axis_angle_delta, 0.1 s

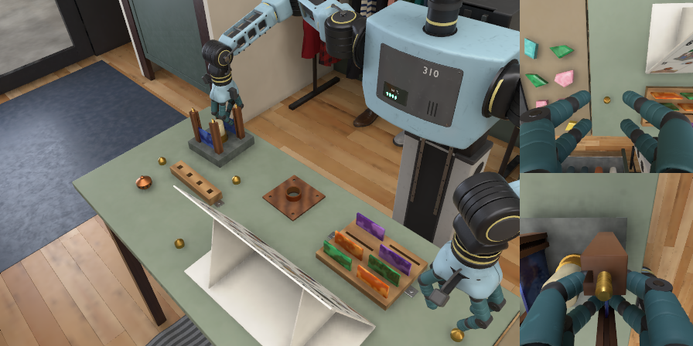R 260 -533 85, 0 0 -100, -100 -6 0, 0, tips 19 -8 130, 19 8 131, -19 8 131, -19 -8 131. L 476 323 251, 0 0 -100, 0 -100 0, 34, tips 19 25 131, 19 -25 131, -19 -25 131, -19 25 131. Base. Camera 902 434 895, -45 -59 -67, -74 67 -10

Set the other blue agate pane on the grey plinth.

right position: 0.0 -0.1 0.1; gripper: 0.4; thumb: 0.0 -0.3 0.0; index: 0.0 0.3 0.0; middle: 0.0 0.3 0.0; ring: 0.0 -0.3 0.0
left position: 0.0 0.0 0.0; thumb: 0.0 0.0 0.0; index: 0.0 0.0 0.0; middle: 0.0 0.0 0.0; ring: 0.0 0.1 0.0
base: 0.0 0.0 0.0
